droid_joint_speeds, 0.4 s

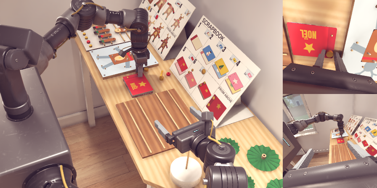R joints 59 42 -25 119 -60 26 -100, 460 -104 320, -3 98 -19, 100 4 3, 110. L joints 100 42 -118 67 -73 15 105, 599 456 34, 0 0 -100, 18 98 0, 30. Torso joints 631. Camera 60 -712 1078, 31 66 -68, 91 -42 1

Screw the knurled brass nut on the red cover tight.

[0.00, 0.00, 0.00, 0.00, 0.00, 0.00, 0.00, 0.00, 0.00, 0.00, 0.00, 0.00, 0.00, 0.00, -0.01, 0.86, 0.000]
